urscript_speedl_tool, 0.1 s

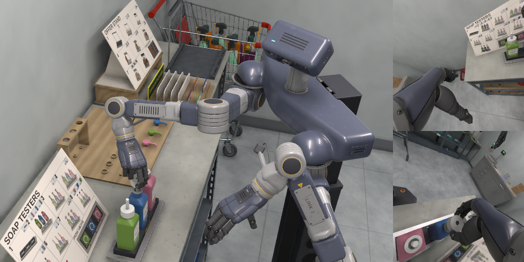R -120 1059 1235, -1 100 1, 48 2 -87, 35, tips 16 21 124, 24 71 125, 6 70 125, -10 42 56, -22 42 51. L 144 906 888, 0 100 0, 96 0 29, 96, tips 15 12 123, 21 -106 124, 4 -106 125, -13 -107 122, -28 -104 102. Base. Camera 1286, 4 57 82, 100 -6 0

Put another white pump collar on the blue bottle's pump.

speedl(in_tool([-0.001, -0.001, 0.029, 0.00, 0.00, 0.00]), a=5) # right
rq_move(203) # right
set_thumb([0.000, 0.000, 0.000]) # right
set_index([0.000, 0.000, 0.000]) # right
set_middle([0.000, 0.000, 0.000]) # right
set_ring([0.000, 0.000, 0.000]) # right
set_little([0.000, 0.000, 0.000]) # right
speedl(in_tool([0.000, 0.000, 0.000, 0.00, 0.00, 0.00]), a=5) # left
rq_move(0) # left
set_thumb([0.000, 0.000, 0.000]) # left
set_index([0.000, 0.000, 0.000]) # left
set_middle([0.000, 0.000, 0.000]) # left
set_ring([0.000, 0.000, 0.000]) # left
set_little([0.000, 0.000, 0.000]) # left
set_base([0.000, 0.000, 0.00])
